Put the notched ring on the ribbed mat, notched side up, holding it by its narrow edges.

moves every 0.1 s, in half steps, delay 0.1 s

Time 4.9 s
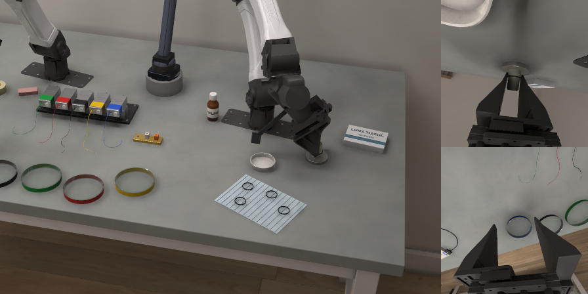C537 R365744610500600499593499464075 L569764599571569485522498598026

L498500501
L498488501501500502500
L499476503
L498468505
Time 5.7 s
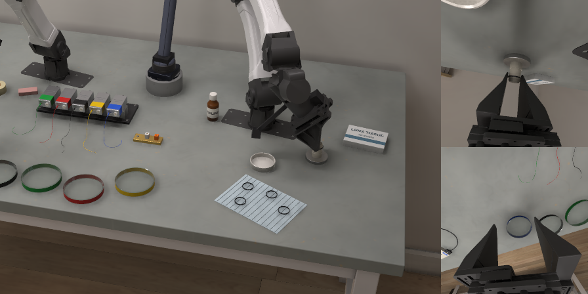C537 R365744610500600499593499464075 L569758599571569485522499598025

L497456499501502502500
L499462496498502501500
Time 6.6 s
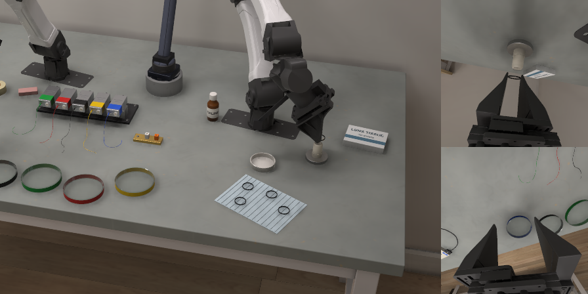C537 R365744610500600499593499464075 L569753599571569485522499598025

L448482405492548501500
L439482388490558502500
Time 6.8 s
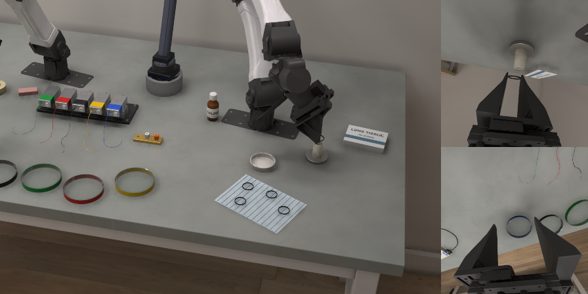C537 R365744610500600499593499464075 L567753596570569481527499596025

L437480383490560502500
L434478382490560502500
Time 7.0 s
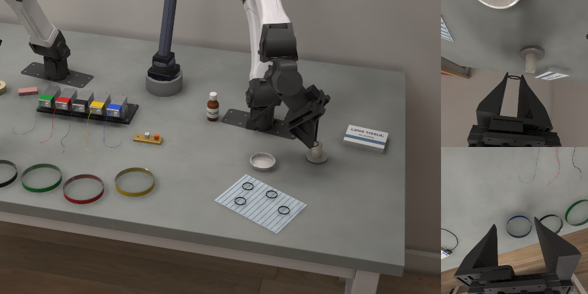C537 R365744610500600499593499464075 L563753590566569472539499592025

L431478383490560502500
L426478383490562502500
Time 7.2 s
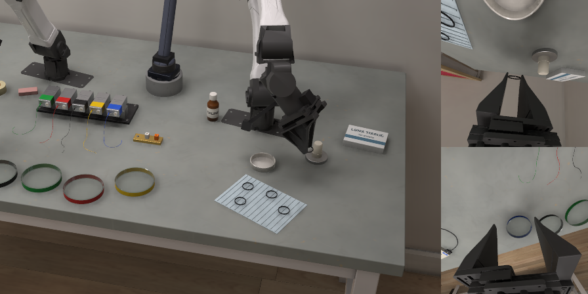C537 R365744610500600499593499464075 L558753583561570463553499585025

L425478385490564502500
L427480389490564502500
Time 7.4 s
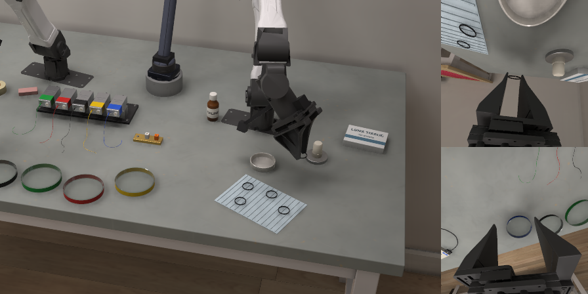C537 R365744610500600499593499464075 L554752578557570457561500580025

L425482390492564501500
L424484388492564501500
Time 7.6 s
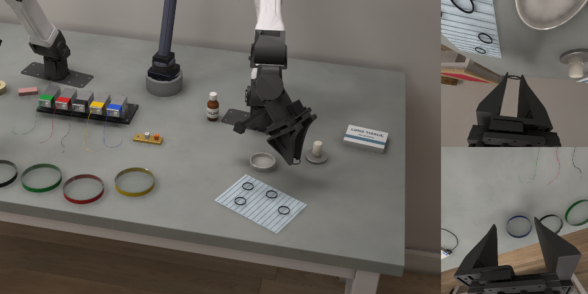C537 R365744610500600499593499464075 L550753573551570450570500571025

L421488387490566502500
L422492389489566500500
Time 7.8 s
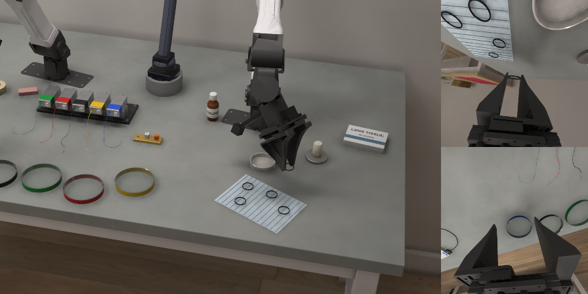C537 R365744610500600499593499464075 L546753567544570444578500562025

L424498392489564500500
L428504399491562499500
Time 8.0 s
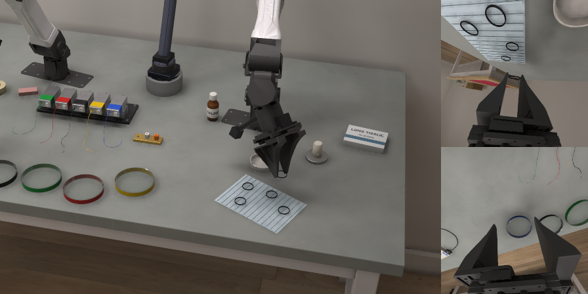C537 R365744610500600499593499464075 L541754561537571439586500552025

L437508411493552498500
L447512424493542498500
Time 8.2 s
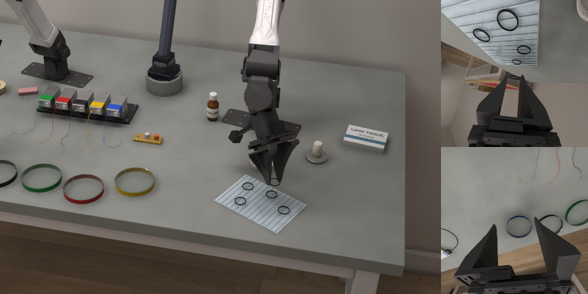C537 R365744610500600499593499464075 L537756557529571436591500541025

L460508442495530498500
L472502457496520500500
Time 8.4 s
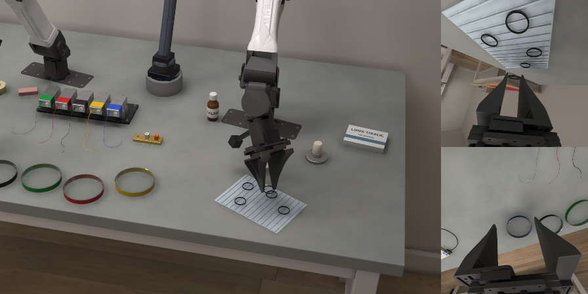C537 R365744610500600499593499464075 L534758552523571434595499532025

L483496468496512500500
hold
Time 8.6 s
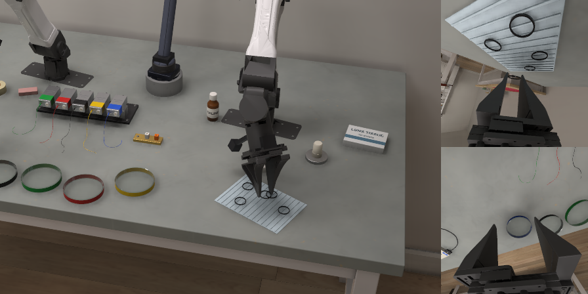C537 R365744610500600499593499464075 L533759552522572434596498529025

hold
hold
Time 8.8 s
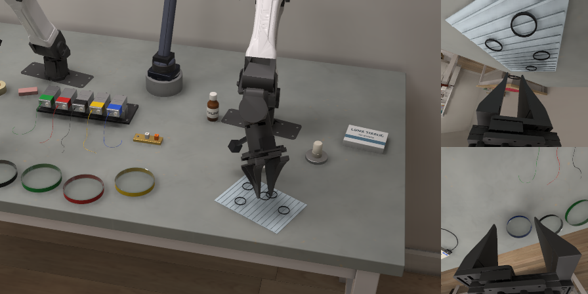C537 R365744610500600499593499464075 L533759551521572433596498529025

L493510492500504500500
L494534500505504502500
L493548503509504501500
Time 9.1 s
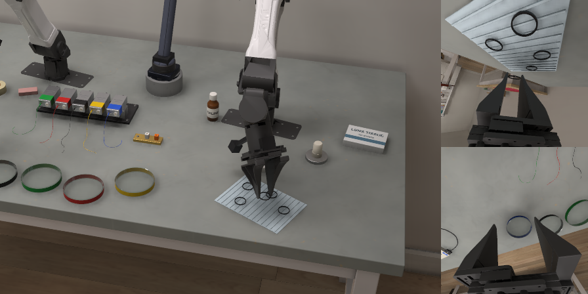C537 R365744610500600499593499464075 L533759551521572433596498528025

L493558505511504500500
L495558510511504500500
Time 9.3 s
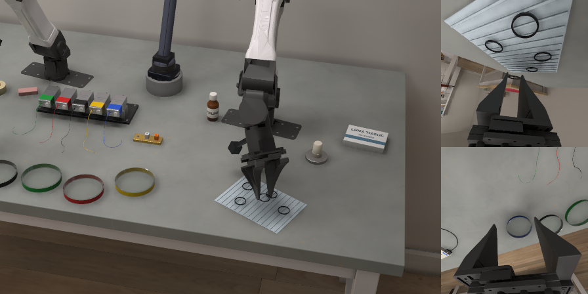C537 R365744610500600499593499464075 L533762550521573434596498528025

L496550512511504500500
L495538510
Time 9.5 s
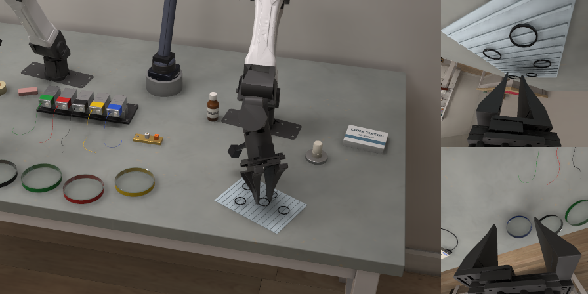C537 R365744610500600499593499464075 L533765551521574436596497528025

L495526504504502500500
hold
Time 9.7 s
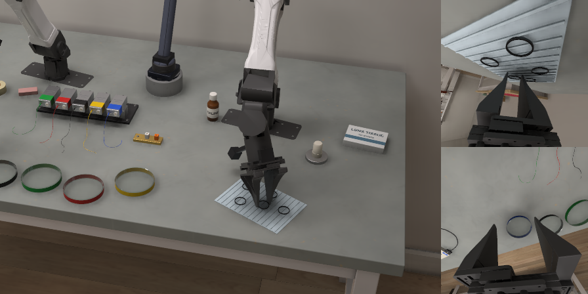C537 R365744610500600499593499464075 L533767551521575437596497528025

hold
L497524510506502500505
hold
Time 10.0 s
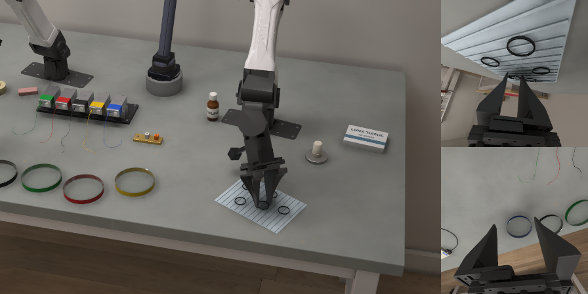C537 R365744610500600499593499464075 L533767551521575437596497528025

hold
hold
